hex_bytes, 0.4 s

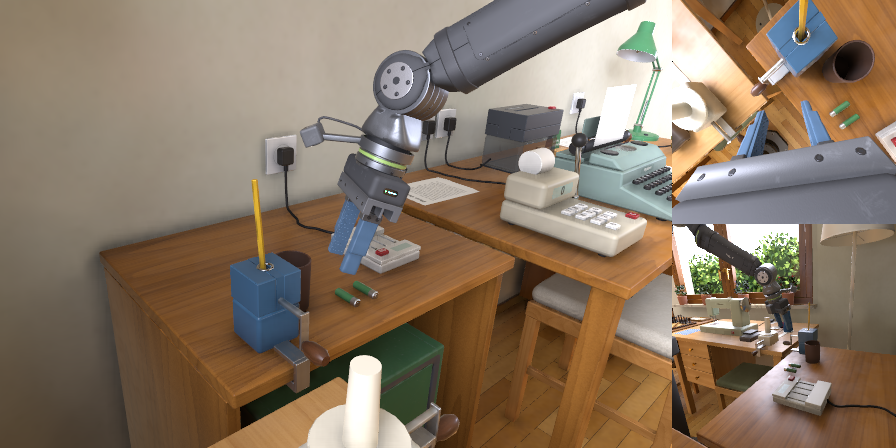R 22 281 586, -31 95 -9, -26 0 97, 48. Camera 1169, 2 38 93, 100 -4 0

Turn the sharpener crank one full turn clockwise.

8B16D4910695662DD58F6
